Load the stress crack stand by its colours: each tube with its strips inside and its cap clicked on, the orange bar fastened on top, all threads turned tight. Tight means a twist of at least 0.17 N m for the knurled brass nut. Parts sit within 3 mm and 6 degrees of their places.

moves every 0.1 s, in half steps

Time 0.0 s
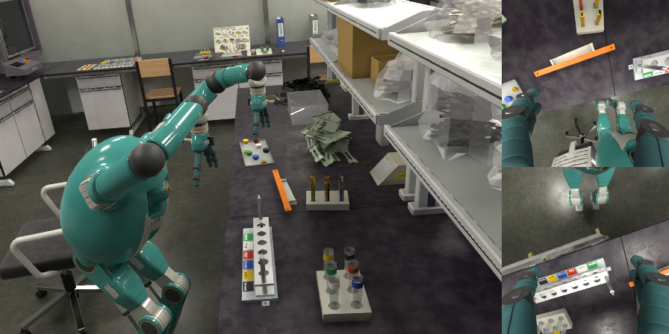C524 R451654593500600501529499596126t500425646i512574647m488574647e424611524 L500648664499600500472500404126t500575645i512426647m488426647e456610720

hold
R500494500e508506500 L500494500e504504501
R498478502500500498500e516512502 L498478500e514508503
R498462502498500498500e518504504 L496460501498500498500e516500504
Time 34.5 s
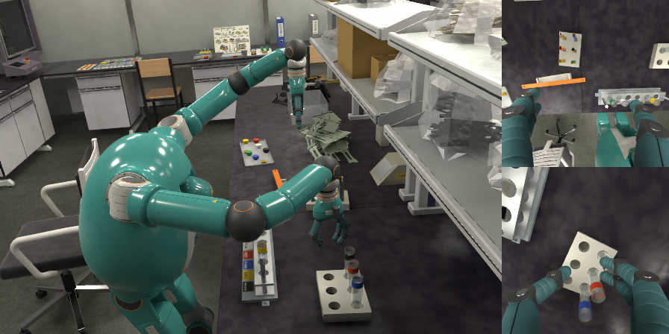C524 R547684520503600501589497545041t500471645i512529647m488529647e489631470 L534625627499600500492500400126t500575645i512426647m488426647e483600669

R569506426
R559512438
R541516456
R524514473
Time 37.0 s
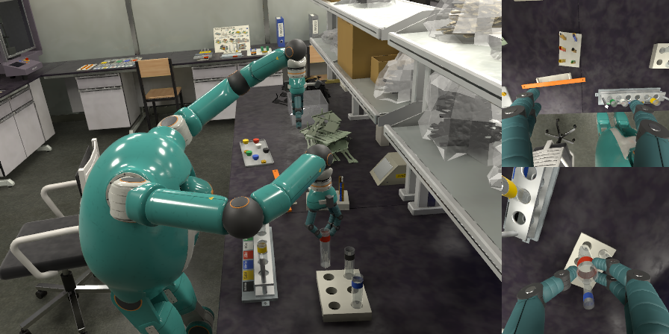C524 R539675525505600501589495545018t500482644i512517646m488518645e488627468 L534625627499600500492500400126t500575645i512426647m488426647e483600669

R417496574
R417496574502500501500
R417496572502500499500e509496519
R417498572e513494528
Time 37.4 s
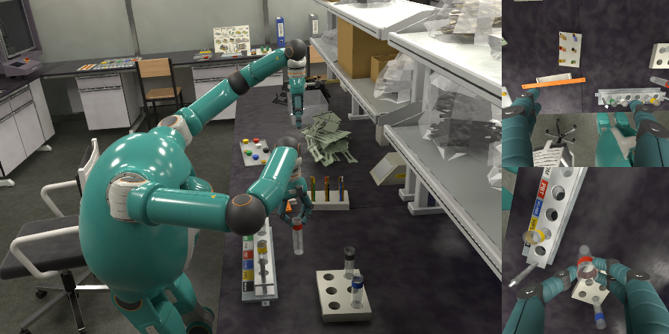C524 R520675541506600501589494545018t500482644i512517646m488518645e489627470 L534625627499600500492500400126t500575645i512426647m488426647e483600669

R417500574e516496538
R419498575
R419500573502500501500
R422506570
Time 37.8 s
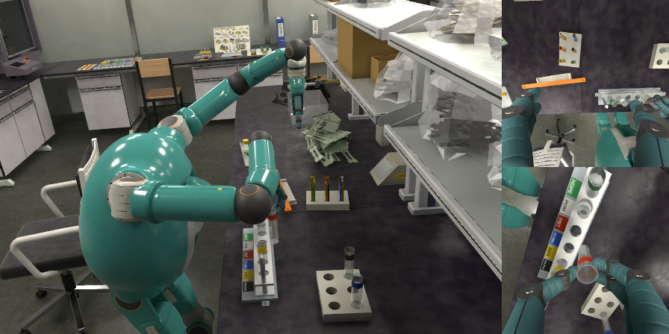C524 R502675557506600501589494545018t500482644i512517646m488518645e493626481 L534625627499600500492500400126t500575645i512426647m488426647e483600669

R439514554501500498500
R459518536
R480512519
R495504505
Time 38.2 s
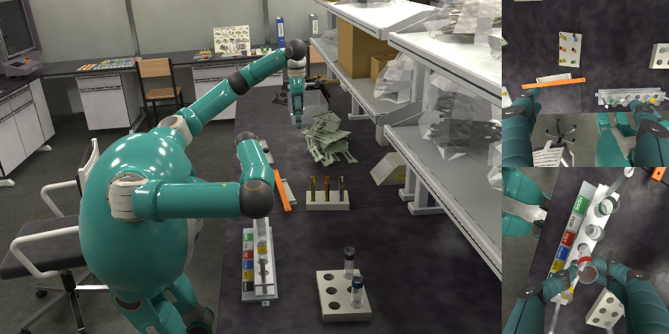C524 R494678564507600501589493545018t500482644i512517646m488518645e495628489 L534625627499600500492500400126t500575645i512426647m488426647e483600669

hold
hold
R502504501501500504500
R502510501500500506500
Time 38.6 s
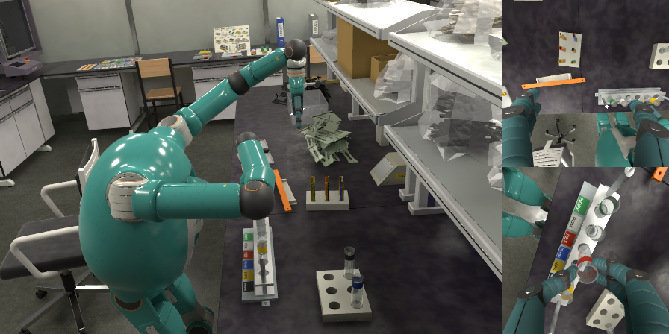C524 R494679564505600502589495545018t500482644i512517646m488518645e495628489 L534625627499600500492500400126t500575645i512426647m488426647e483600669

R500516500
R500522500
R500534500
R500544500
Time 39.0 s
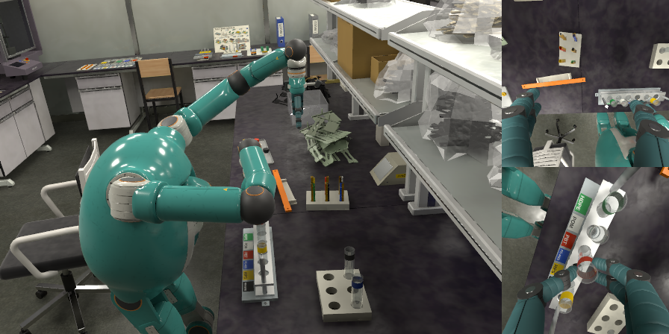C524 R494685564504600501589495545018t500482644i512517646m488518645e495632489 L534625627499600500492500400126t500575645i512426647m488426647e483600669

R500542500
R500534500
R500524500t500529484
R500516500
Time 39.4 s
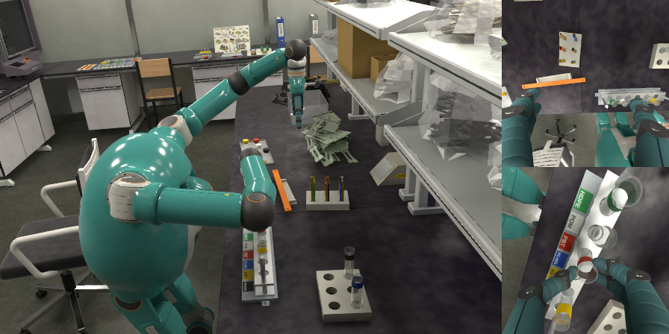C524 R495692564505600501589495545018t500482644i512517646m488518645e494636488 L534625627499600500492500400126t500575645i512426647m488426647e483600669

R500508500
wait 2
Rt500516493i500487495m500486495
Rt500499500i500499500m500499500
Rt500499500i500501500m500501500
Rt500498500i500503500m500503500
Rt500498500i500504500m500504500
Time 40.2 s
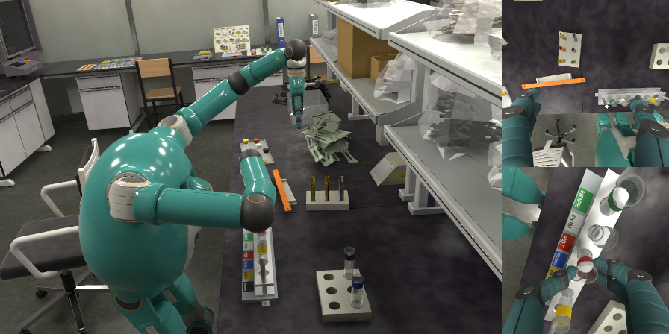C524 R495692564505600501589495545023t500480644i512520646m488520646e494637488 L534625627499600500492500400126t500575645i512426647m488426647e483600669

Rt500492500i500508500m500508500
Rt500491501i500509501m500508501
Ri500506501
hold
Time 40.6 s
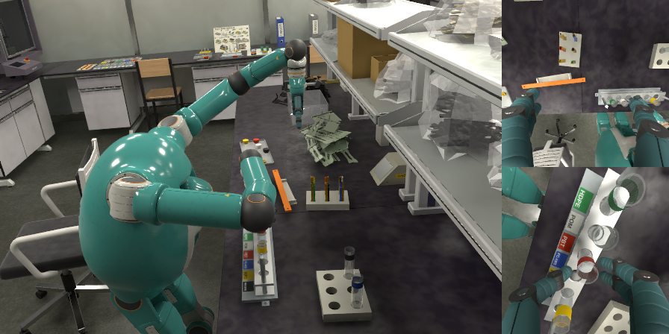C524 R494692564505600501589495545040t500471645i512528647m488528646e494637488 L534625627499600500492500400126t500575645i512426647m488426647e483600669

Ri500501500m500501500
hold
hold
R500488500
R501466498
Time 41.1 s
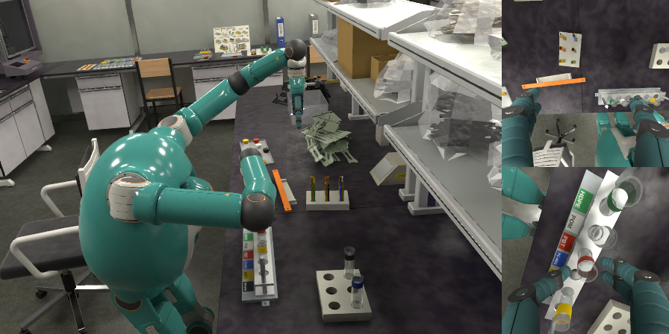C524 R494690564504600501589495545042t500470645i512529647m488529647e494636488 L534625627499600500492500400126t500575645i512426647m488426647e483600669

R516458481
R542468454
R561482430
R568490421
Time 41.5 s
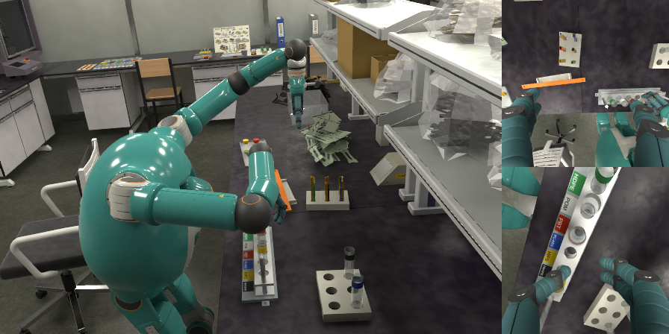C524 R504684553504600502589495545042t500470645i512529647m488529647e492632480 L534625627499600500492500400126t500575645i512426647m488426647e483600669

R568494421
R570496422
R569500424
R570500422498500501500e480490461
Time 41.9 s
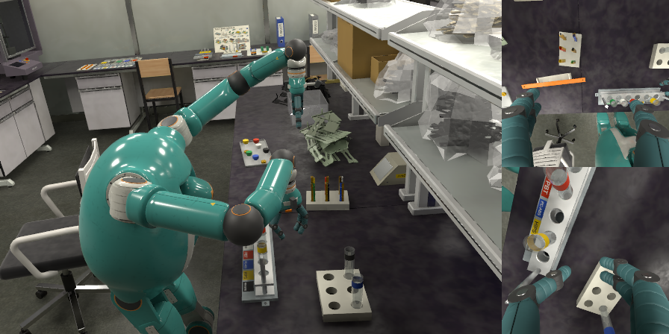C524 R520683536504600502589495545042t500470645i512529647m488529647e487631467 L534625627499600500492500400126t500575645i512426647m488426647e483600669

R568500421e482488468
R567500423
R567502423
R570502422
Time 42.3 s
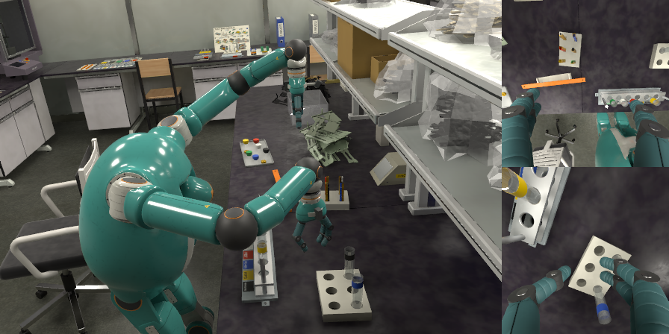C524 R535683518503600501589496545042t500470645i512529647m488529647e484630461 L534625627499600500492500400126t500575645i512426647m488426647e483600669

R570502422
R567504423
R567506423
R567508425
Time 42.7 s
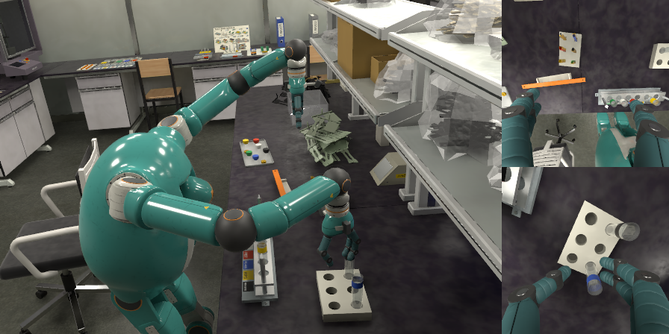C524 R550684501503600502589496545042t500470645i512529647m488529647e483631461 L534625627499600500492500400126t500575645i512426647m488426647e483600669

R558510435498500499500
R543516452
R525514472
R510508488
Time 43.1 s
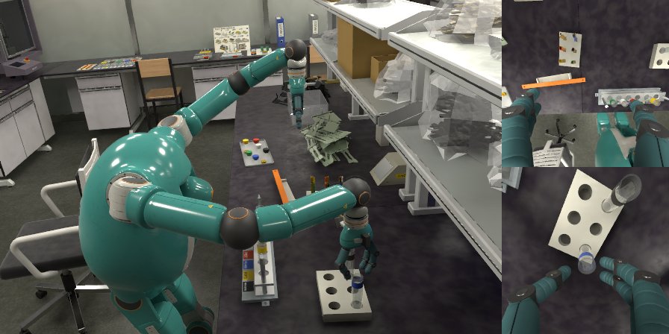C524 R558687491503600501589497545042t500470645i512529647m488529647e486632464 L534625627499600500492500400126t500575645i512426647m488426647e483600669

hold
R499500502
hold
hold
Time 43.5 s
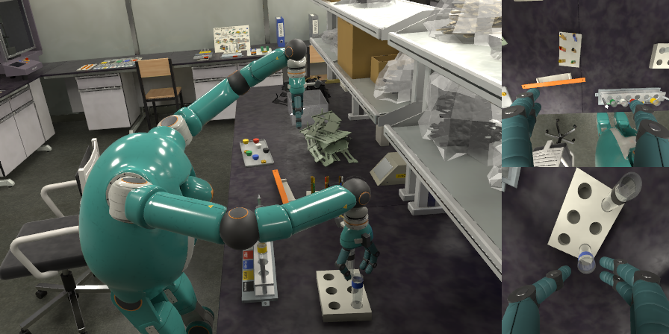C524 R558687492504600501589496545042t500470645i512529647m488529647e486632464 L534625627499600500492500400126t500575645i512426647m488426647e483600669

R501518502t500504500i500496500m500496500
R501536502t500511500i500488500m500488500
R500532500t500511500i500488500m500488500
R500516500t500503499i500497499m500497499
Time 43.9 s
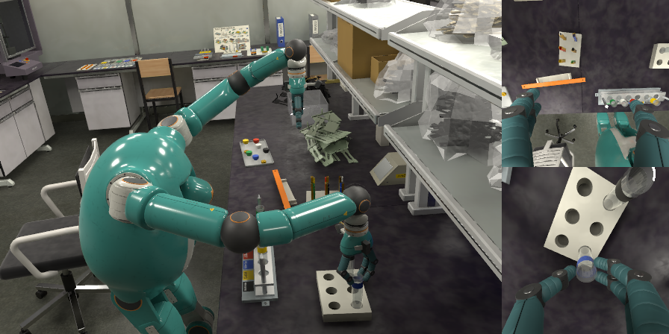C524 R558693492504600501589496545024t500479645i512520647m488520647e486635465 L534625627499600500492500400126t500575645i512426647m488426647e483600669

R500506500499500498500t500513495i500490496m500490496
Rt500525488i500481492m500481492
R500502500500500500500t500532483i500475489m500475489
R500498500
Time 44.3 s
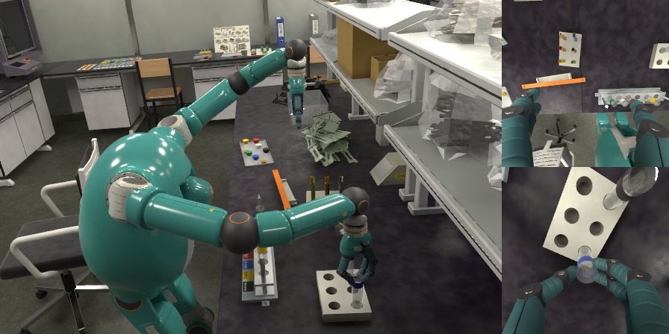C524 R558693492504600500589496545019t500482644i512518645m488518645e486635464 L534625627499600500492500400126t500575645i512426647m488426647e483600669

R500476500i500475490m500475490e500482500
R499450502t500529484i500475489e501468498
R493422510
R483414524
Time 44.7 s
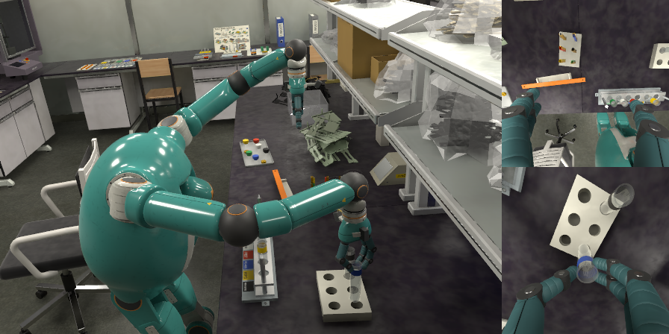C524 R557681494504600500589496545019t500482643i512518646m488518646e486629464 L534625627499600500492500400126t500575645i512426647m488426647e483600669

R469418545
R454440568
R444464582
R440480587e501488504
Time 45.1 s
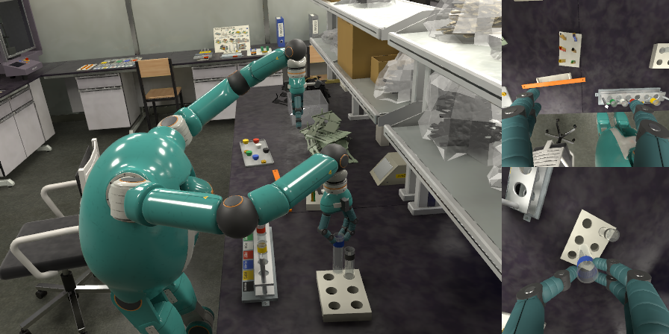C524 R546669509505600500589496545019t500482643i512518646m488518646e485624463 L534625627499600500492500400126t500575645i512426647m488426647e483600669

R436492588502500499500e502492507
R434498587e506498510
R428500580e509500513
R421502575e508500515
